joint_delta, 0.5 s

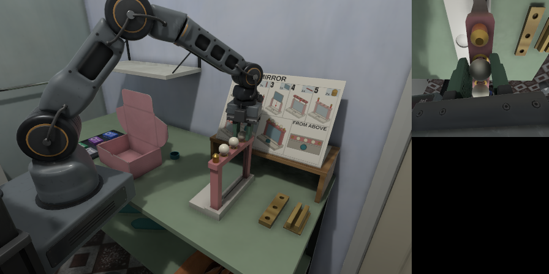R joints 46 34 88 0 59 137, 413 -364 211, -1 1 -100, -5 -100 -1, 29. Torso joints 525. Base. Camera -261 -525 523, 83 36 -42, 39 -92 -1

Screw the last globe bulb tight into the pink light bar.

R499499501497498681498 B500500500
